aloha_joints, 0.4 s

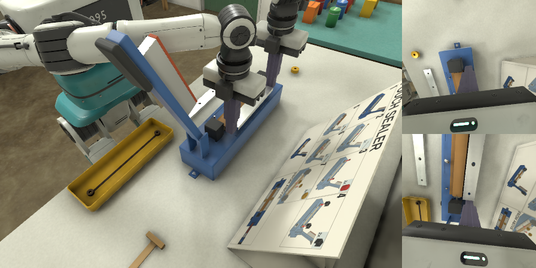R joints 105 -11 -105 42 -67 90 -43, 547 55 911, 0 -1 -100, 100 7 0, 0. L joints 114 41 -114 82 108 -86 -48, 529 268 910, 0 1 -100, 100 8 0, 0. Torso joints 268. Camera 804 -300 1385, -48 46 -75, 74 67 -6
[1.991, 0.709, -1.984, 1.433, 1.893, -1.501, -0.844, 0.00, 1.831, -0.189, -1.835, 0.734, -1.177, 1.565, -0.754, 0.00, 0.268]

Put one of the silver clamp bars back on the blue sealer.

[1.953, 0.719, -1.985, 1.453, 1.874, -1.457, -0.836, 0.02, 1.800, -0.178, -1.843, 0.771, -1.188, 1.519, -0.736, 0.01, 0.268]
